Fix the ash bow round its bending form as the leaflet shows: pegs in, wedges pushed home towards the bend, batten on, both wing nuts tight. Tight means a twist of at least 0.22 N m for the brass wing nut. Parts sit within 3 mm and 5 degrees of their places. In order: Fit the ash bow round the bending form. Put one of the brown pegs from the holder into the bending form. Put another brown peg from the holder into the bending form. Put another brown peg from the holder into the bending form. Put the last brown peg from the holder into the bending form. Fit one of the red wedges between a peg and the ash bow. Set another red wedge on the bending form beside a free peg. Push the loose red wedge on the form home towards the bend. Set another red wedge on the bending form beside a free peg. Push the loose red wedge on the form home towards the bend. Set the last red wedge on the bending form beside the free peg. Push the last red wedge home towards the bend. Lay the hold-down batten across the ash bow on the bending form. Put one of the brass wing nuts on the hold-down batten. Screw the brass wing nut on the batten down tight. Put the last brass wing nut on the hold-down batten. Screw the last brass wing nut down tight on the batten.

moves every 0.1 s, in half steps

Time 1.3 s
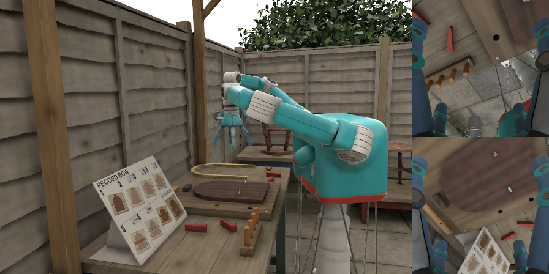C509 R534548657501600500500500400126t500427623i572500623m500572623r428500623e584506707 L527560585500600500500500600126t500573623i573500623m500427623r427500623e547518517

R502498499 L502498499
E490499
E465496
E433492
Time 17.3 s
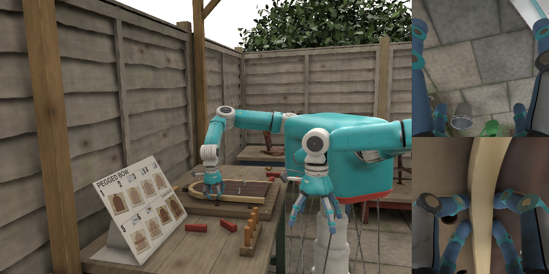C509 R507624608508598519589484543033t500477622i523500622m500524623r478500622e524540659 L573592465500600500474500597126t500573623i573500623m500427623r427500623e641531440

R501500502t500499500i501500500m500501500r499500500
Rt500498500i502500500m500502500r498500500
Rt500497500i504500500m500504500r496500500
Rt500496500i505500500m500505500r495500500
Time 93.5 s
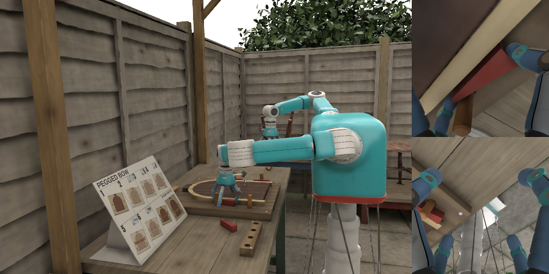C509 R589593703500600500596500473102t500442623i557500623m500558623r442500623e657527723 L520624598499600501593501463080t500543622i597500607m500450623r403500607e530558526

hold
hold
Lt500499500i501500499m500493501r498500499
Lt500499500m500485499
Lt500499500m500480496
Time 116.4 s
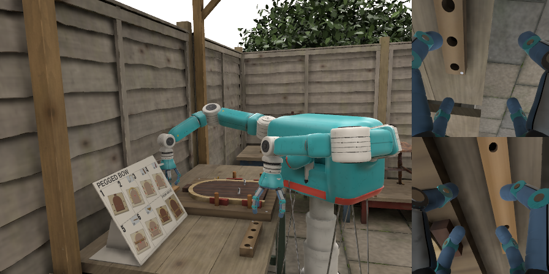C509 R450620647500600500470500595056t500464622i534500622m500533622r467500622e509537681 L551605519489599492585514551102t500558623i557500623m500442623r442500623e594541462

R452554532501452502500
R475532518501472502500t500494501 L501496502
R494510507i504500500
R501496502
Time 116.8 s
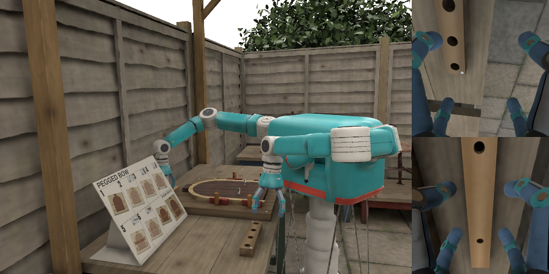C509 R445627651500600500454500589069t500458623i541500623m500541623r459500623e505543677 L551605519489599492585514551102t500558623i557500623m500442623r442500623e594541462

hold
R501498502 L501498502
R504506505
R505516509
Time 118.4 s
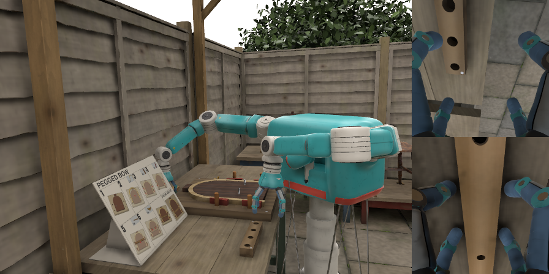C509 R446636653500600500454500589069t500458623i542500623m500541623r459500623e505547677 L551605519489599492585514551102t500558623i557500623m500442623r442500623e594541462

Rt500512500i488500500m500488500r512500500
Rt500512500i488500500m500488500r512500500
R500498500500498500500t500512500i488500500m500488500r512500500
Rt500506499i491500498m500491498r508500498
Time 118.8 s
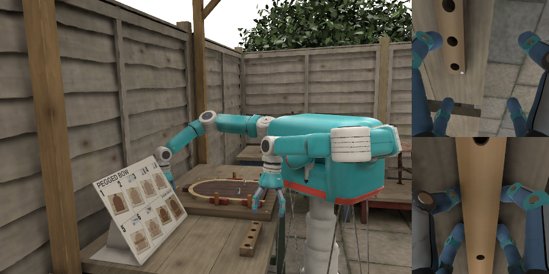C509 R446636653500600500453500588050t500469624i533500624m500533624r468500624e505547677 L551605519489599492585514551102t500558623i557500623m500442623r442500623e594541462

R500494500t500519492i472500488m500472488r527500488
R503470501t500531483i458500473m500457473r542500473
R503440501t500534480i455500468m500455468r545500468
R503424501r544500470
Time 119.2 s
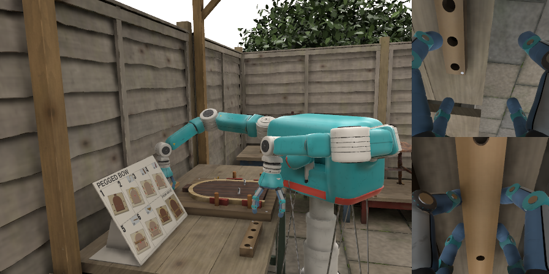C509 R446628653500600500453500589046t500471623i531500623m500531623r470500623e506544679 L551605519489599492585514551102t500558623i557500623m500442623r442500623e594541462

R502428499t500532481i456500469
R500456500
R501482502
hold
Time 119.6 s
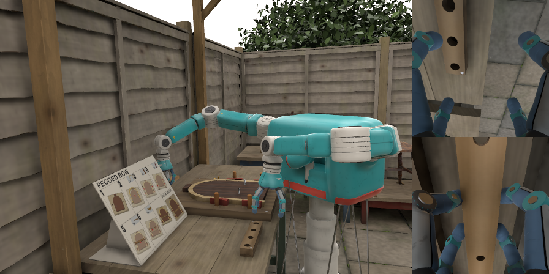C509 R446621653500600500453500589046t500471623i531500623m500531623r470500623e508540681 L551605519489599492585514551102t500558623i557500623m500442623r442500623e594541462

hold
B500500499
B498500493
B495500481
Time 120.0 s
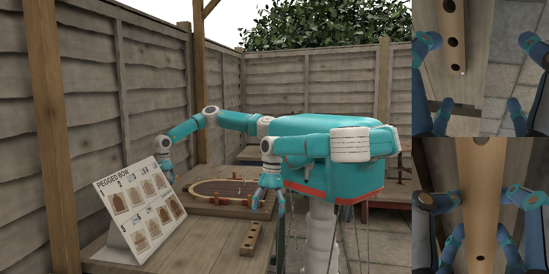C509 R447621655500600500454500589046t500471623i531500623m500531623r470500623e508540681 L550605520489599493585513550102t500558623i557500623m500442623r442500623e594541462

B492500466
R505494507498502501500 L504496505 B488499454
B485498444
B483497434
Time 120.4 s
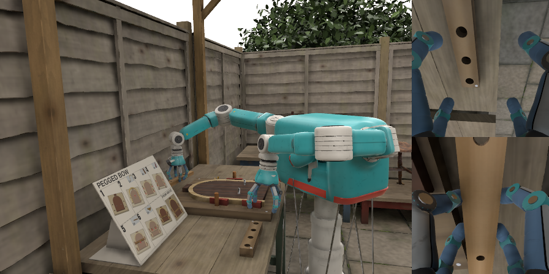C509 R464621678500600500467500594046t500471623i531500623m500531623r470500623e525540694 L549605531488599494591514539102t500558623i557500623m500442623r442500623e584541467

R501498502 L498498501 B482495424
B481494417
R501496502 B481492410
R501496502 B481491405
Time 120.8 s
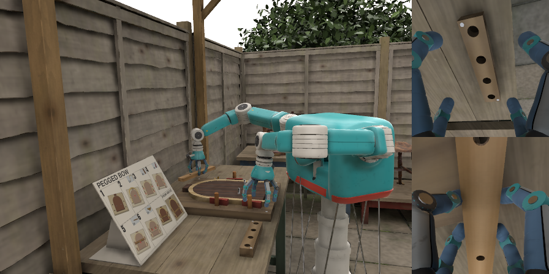C509 R491621707500600500485500599046t500471623i531500623m500530623r470500623e554540711 L547604546487599496597514522102t500558623i557500623m500442623r442500623e572541477

B482489405
B483487411
L500498500 B485485421
B487483432
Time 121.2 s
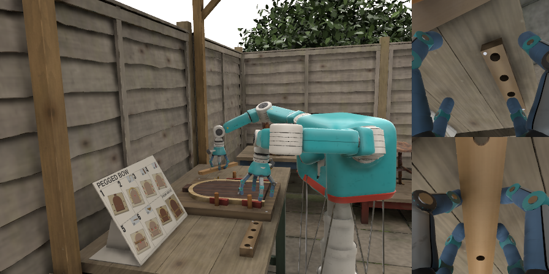C509 R521621730500600500503500600046t500471623i531500623m500530623r470500623e585540723 L547604562486599499599514504102t500558623i557500623m500442623r442500623e558541489

R500498500 B490481448
R497498497 B493479468
R497496498 L500498497
R497496498
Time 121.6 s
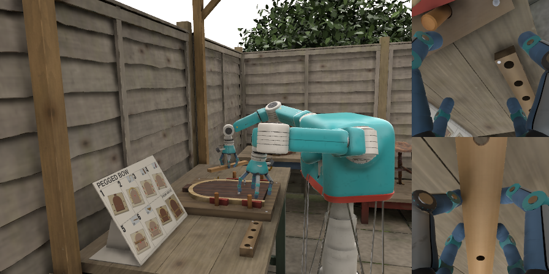C509 R533621737500600500511500599046t500471623i531500623m500530623r470500623e600540726 L546605568486599500599513496102t500558623i557500623m500442623r442500623e551541496

R500496497
hold
R501496498
hold
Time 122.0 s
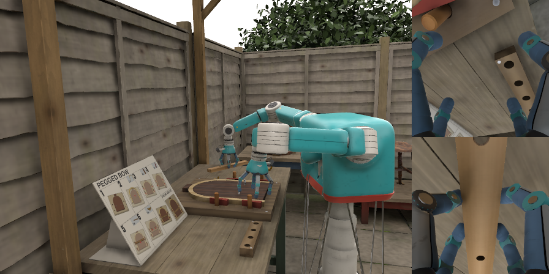C509 R533621737500600500511500599046t500471623i531500623m500530623r470500623e599540726 L546605568486599500599514496102t500558623i557500623m500442623r442500623e550541496

R500496500 L501498498
hold
hold
B500500500
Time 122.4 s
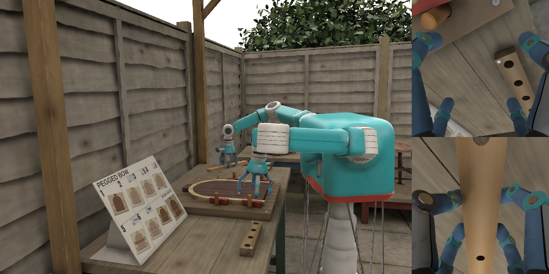C509 R532621737500600500511500599046t500471623i531500623m500530623r470500623e599541726 L546605568486599500599514496102t500558623i557500623m500442623r442500623e550541496

E510499
E535497
R509496504 L503496502 E565495
R513494506 E585494
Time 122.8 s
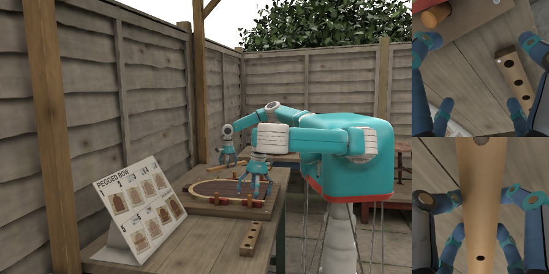C509 R532621737500600500510500599046t500471623i531500623m500530623r470500623e598540726 L546604568486599500599514496102t500558623i557500623m500442623r442500623e550541496

R504496501 E584494
E560496
R499496498
R501494497
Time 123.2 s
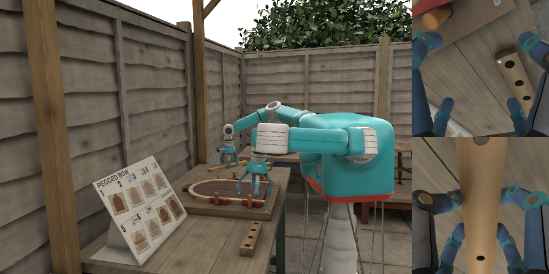C509 R533621737500600500511500599046t500471623i531500623m500530623r470500623e600540726 L546604568486599500599514496102t500558623i557500623m500442623r442500623e550541496

R498496497 L503498498
hold
hold
Ri456501470r543501470
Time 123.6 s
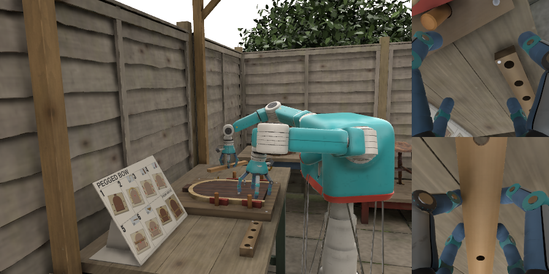C509 R533621737500600500511500599046t500471623i531500623m500530623r470500623e599541726 L546605568486599500599514496102t500558623i557500623m500442623r442500623e550541496

R502494499 L502496496
R503470482500494500500i456501470r543501470 L503492470
R504442460500488500500i456501470r543501470 L504488435501500497500
R508438428500484500500i456501470r543501470 L506482404501500495500
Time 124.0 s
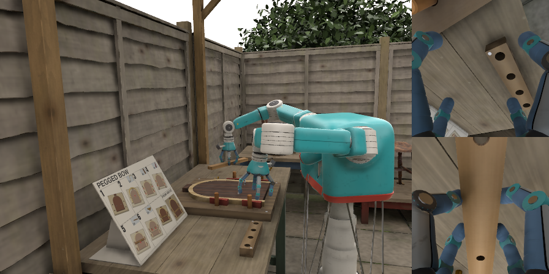C509 R533614731500600500505500600046t500471623i531500623m500530623r470500623e601538726 L546603559488599500599512496102t500558623i557500623m500442623r442500623e553540489

R511454401500482500500i456501470r543501470 L508480388500500493500
R510472387500482500500i456501470r543501470 L506480385499498494500
R510484383500482500500i456501470r543501470 L505480383500498496500
R511492382500482500500i456501470r543501470 L507480382500500496500
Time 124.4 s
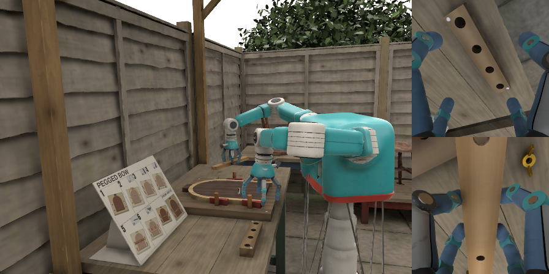C509 R535609707500600500492500600046t500471623i531500623m500530623r470500623e602535726 L547599534492600500600508497102t500558623i557500623m500442623r442500623e566537466

R513494381500482500500i456501470r543501470e471492487 L506480380499500494500e595478414
R511494382500482500500i456501470r543501470e461492481 L504480381499498494500
R509494381500480500500i456501470r543501470 L505480383500498493500
R511496382500480500500i456501470r543501470 L507480382
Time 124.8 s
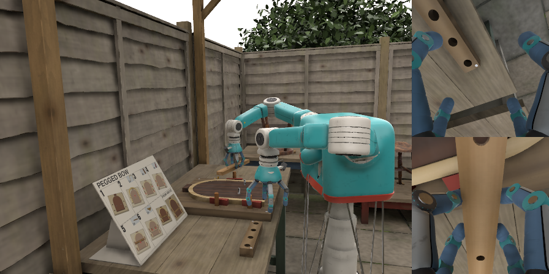C509 R537609682500600500477500597046t500471623i531500623m500530623r470500623e595534722 L549596508497600500600503497102t500558623i557500623m500442623r442500623e587533449

R511494382500482500500t500531482i456501470r543501470 L505480383500500496500
R511494382500482500500i456501470r543501470 L505482390500500496500
R510496380497480499500i456501470r543501470e432500452 L505484402500500496500
R509498381497480499500i456502470r543502470e428500440 L505488437
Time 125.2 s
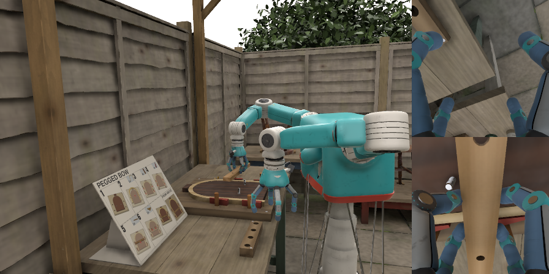C509 R539609656500600500464500593046t500471623i531500623m500530623r470500623e581534714 L549593486500600501600500498102t500558623i557500623m500442623r442500623e606531443

R510500383500482500500i456502470r543502470e429500435 L504494475
R510512394500484500500i456502470r543502470
R510522411500488500500i456502470r543502470
R507516445i456502470r543502470
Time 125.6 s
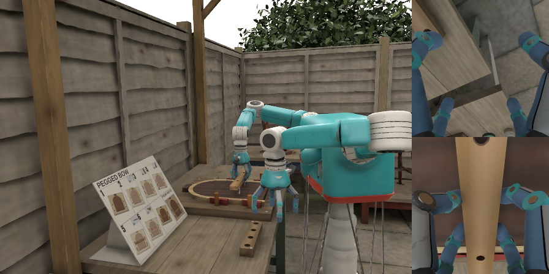C509 R541612635500600500454500589046t500471623i531500623m500530623r470500623e567536700 L549592485500600500600500498102t500558623i557500623m500442623r442500623e608531442

R504504479498498501500i456502470r543502470
R501498497i456502470r543502470
Ri456502470r543502470
Ri456502470r543502470
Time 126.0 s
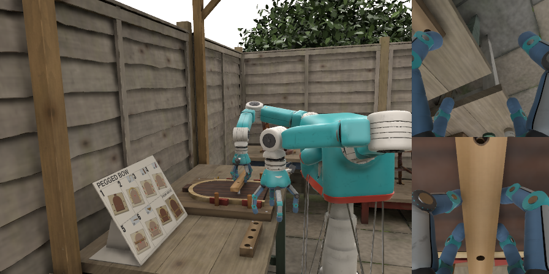C509 R541613634500600500454500589046t500471623i531500623m500530623r470500623e566537698 L550592485500600500600500497102t500558623i557500623m500442623r442500623e608531442

R503502505i456502470r543502470
R506508510i456502470r543502470
R505506509i456502470r543502470
Ri456502470r543502470
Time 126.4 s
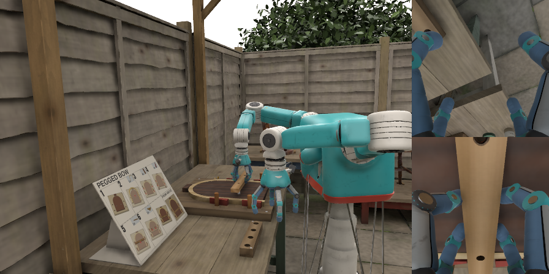C509 R541614635500600500454500589046t500471622i531500623m500530623r470500623e566538700 L550592485500600500600500497102t500558623i557500623m500442623r442500623e608531442

Ri456502470r543502470
Ri456502470r543502470
R503498501i456502470r543502470
Ri456502470r543502470
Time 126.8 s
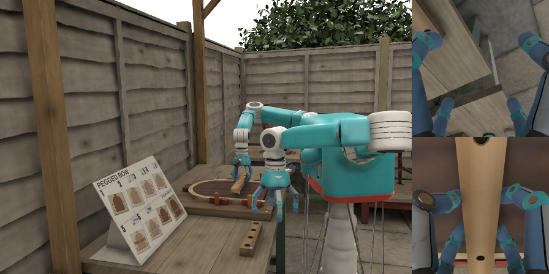C509 R541614635500600500454500589046t500471622i531500623m500530623r470500623e566538700 L550592485500600500600500497102t500558623i557500623m500442623r442500623e608531442

R501500502i456502470r543502470
R501500502i456502470r543502470
R503502501i456502470r543502470
R502502499i456502470r543502470
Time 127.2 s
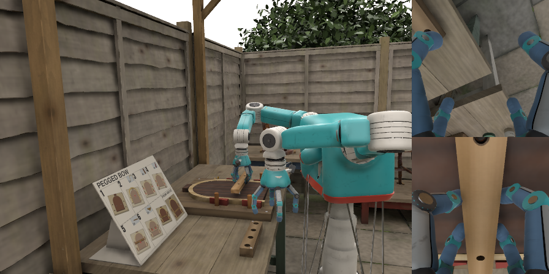C509 R541615636500600500454500589046t500471622i531500623m500530623r470500623e566538700 L550592485500600500600500497102t500558623i557500623m500442623r442500623e608531442

R502504499i456502470r543502470
R500506500i456502470r543502470
R500506500i456502470r543502470
R502502499i456502470r543502470
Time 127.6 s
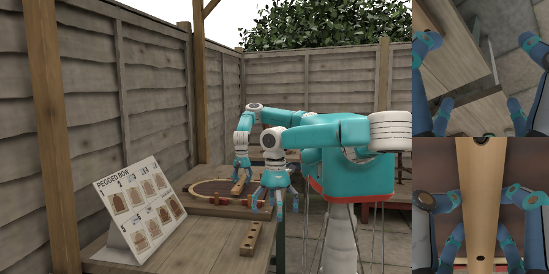C509 R541617636500600500454500589046t500471622i531500623m500530623r470500623e566539699 L550592485500600500600500497102t500558623i557500623m500442623r442500623e608531442

Ri456502469r543502470
Ri456502470r543502470
Ri456502470r543502470
Ri456502470r543502470
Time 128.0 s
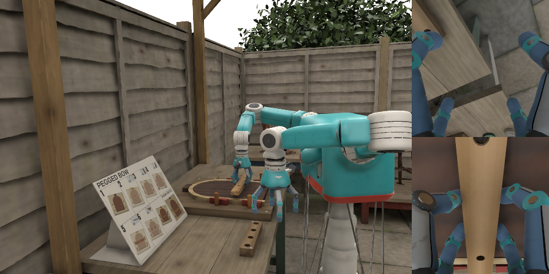C509 R541617635500600500454500589046t500471622i531500623m500530623r470500623e566539699 L550592485500600500600500497102t500558623i557500623m500442623r442500623e608531442

R501504502i456502470r543502470
R501514502i456502470r543502470
R502518499i456502470r543502470
R502518499i456502470r543502470
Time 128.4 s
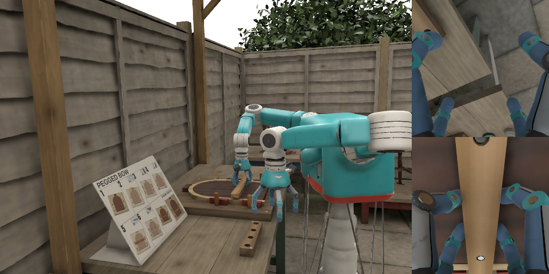C509 R541620635500600500454500589046t500471622i531500623m500530623r470500623e565541699 L550592485500600500600500497102t500558623i557500623m500442623r442500623e608531442

R502512499i456502470r543502470
R501508502i456502470r543502470
Ri456502470r543502470
R502500499i456502470r543502470
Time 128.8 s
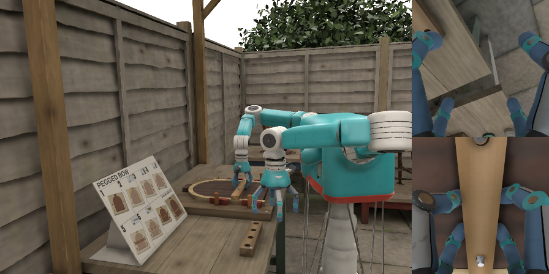C509 R541622636500600500454500589046t500471622i531500623m500530623r470500622e565543699 L550592485500600500600500497102t500558623i557500623m500442623r442500623e608531442

Ri456502469m501456469r543502470
Ri456502469m501456469r543502470
Rt500527485i460502475m501460475r539502476
R503500501499498498500t500512495i481501493m500481493r519501493
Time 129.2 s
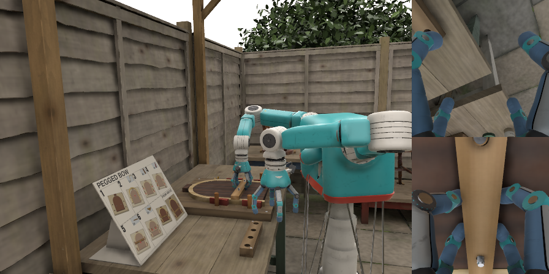C509 R541622635500600500454500589046t500471622i531500623m500531623r470500622e565543699 L550592485500600500600500498102t500558623i557500623m500442623r442500623e608531442

Rt500499500i500500501m500500501r500500501
Rt500498500i502500500m500502500r498500500
R503498501500500500500t500498500i503500500m500503500r498500500
R501478502500504500500t500497500i503500500m500503500r497500500
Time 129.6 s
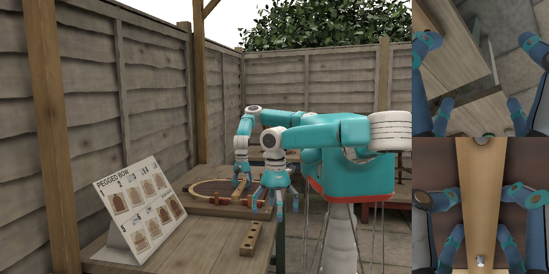C509 R541622636500600500454501589053t500467623i534500623m500534623r467500623e565543699 L550592485500600500600500498102t500558623i557500623m500442623r442500623e608531442

R499452505500510500500t500494500i506500500m500506500r494500500
R489440537500528500500t500493501m500506500r493500500
R479450575500548500500t500496501i503500500m500504500r496500500
R471468601500560500500t500499500m500501500e555474554 L501496502
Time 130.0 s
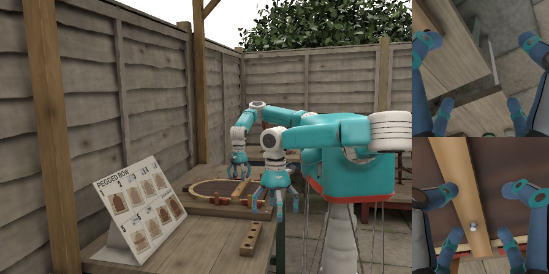C509 R538612646500600499478501598065t500461623i539500623m500539623r461500623e571537705 L550592485500600500600500498102t500558623i557500623m500442623r442500623e608531442

R466482608500562500500
R464490607500562500500
R467496610500562500500
R467498610500562500500
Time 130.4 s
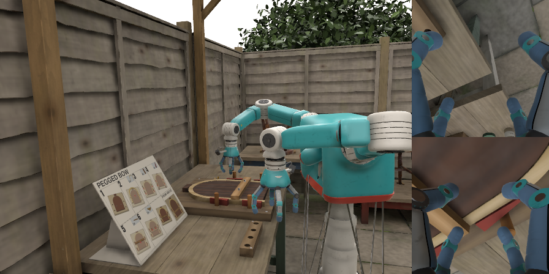C509 R530610670500600499524501597064t500461623i539500623m500539623r461500623e581535715 L549592485500600500600500497102t500558623i557500623m500442623r442500623e608531442

R466498611500562500500
R465496609500562500500
R466498608500560500500e516500511
R466500608500560500500
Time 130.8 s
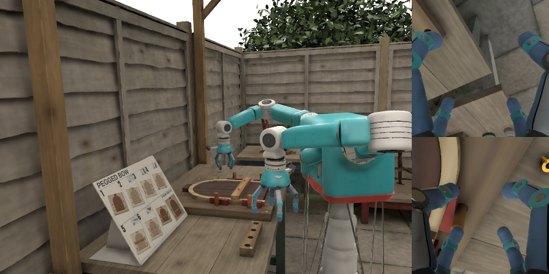C509 R523611693500600499565501576064t500461623i539500623m500539623r461500623e587536719 L549592485500600500600500498102t500558623i557500623m500442623r442500623e608531442

R466506608501562502500
R469522604502562499500
R467536598500560500500
R475558575500552500500
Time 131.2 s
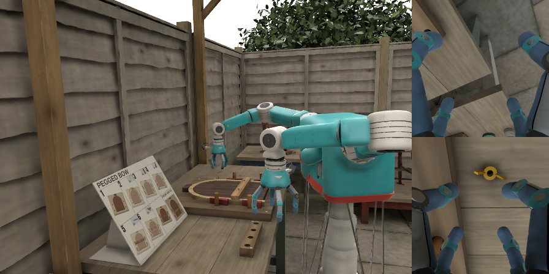C509 R516617715500600499592500540064t500461623i539500623m500539623r461500623e585540719 L550592485500600500600500498102t500558623i557500623m500442623r442500623e608530442

R486572550501542502500
R494554525503526501500
R498520508
hold
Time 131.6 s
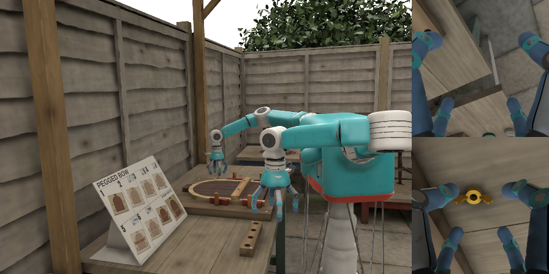C509 R514626720500600500597500525064t500461623i539500623m500539623r461500623e582547717 L549592485500600500600500498102t500558623i557500623m500442623r442500623e608530442

hold
R502498499500500500500
hold
R500504496
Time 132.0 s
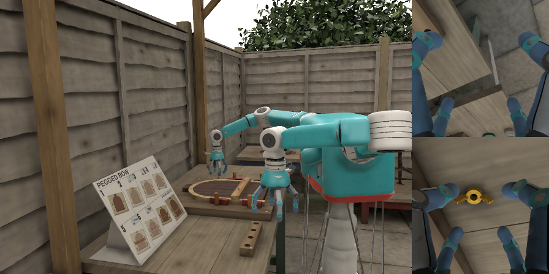C509 R514626719500600500597500525064t500461623i539500623m500539623r461500623e582547717 L549592485500600500600500498102t500558623i557500623m500442623r442500623e608530442

R496518489500502500500
R495530487500504500500
R498532492
R501528497
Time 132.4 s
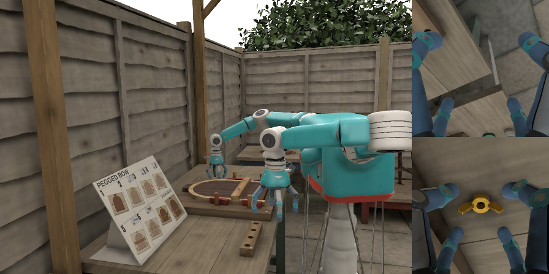C509 R513633717501600500597499523064t500461623i539500623m500539623r461500623e580550716 L549592485500600500600500498102t500558623i557500623m500442623r442500623e608530442

R503524501
R500520500
R502514499
R502506499
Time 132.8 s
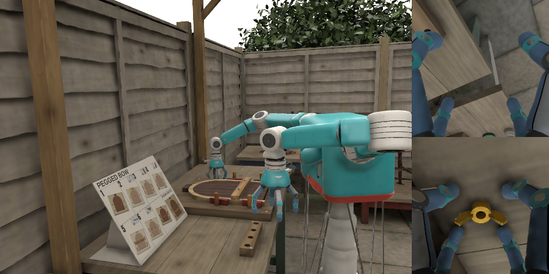C509 R513637717500600500597499524064t500461623i539500623m500539623r461500623e579553715 L550592485500600500600500498102t500558623i557500623m500442623r442500623e608530442

hold
hold
hold
R500500500
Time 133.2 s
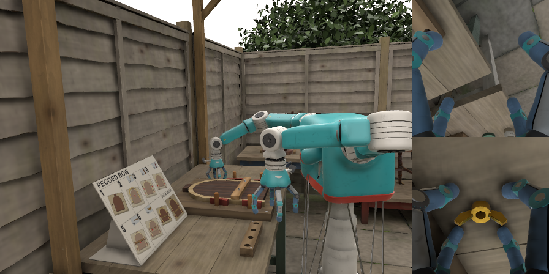C509 R513637717501600501597499524064t500461623i539500623m500539623r461500623e579553715 L550592485500600500600500498102t500558623i557500623m500442623r442500623e608530442

hold
hold
Rt500508500i492500500m500492500r508500500
Rt500512500i488500500m500488500r512500500
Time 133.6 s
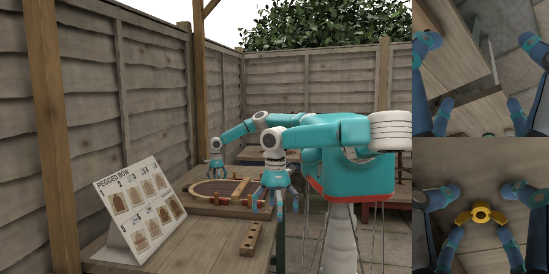C509 R513637717501600501597499523058t500465623i536500623m500537623r464500623e579553715 L550592485500600500600500498102t500558623i557500623m500442623r442500623e608530442

Rt500512500i488500500m500488500r512500500
Rt500512500i488500500m500488500r512500500
Rt500512500i488500500m500488500r512500500
Rt500512500i488500500m500488500r512500500
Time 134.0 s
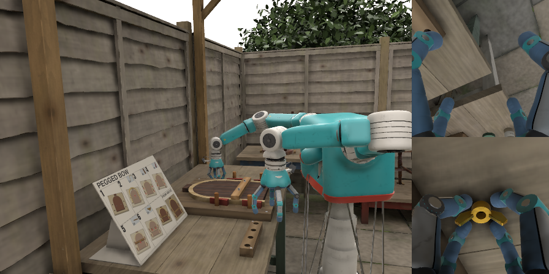C509 R513637717500600500597499523029t500481623i522500624m500523623r478500623e579553715 L550592485500600500600500498102t500558623i557500623m500442623r442500623e608530442

R503500501t500505500i489500500m500488500r511500500
Rt500505500i494500500m500494500r506500500
Rt500501500m500495500r504500500
Rt500505498i493500497m500494497r506500497
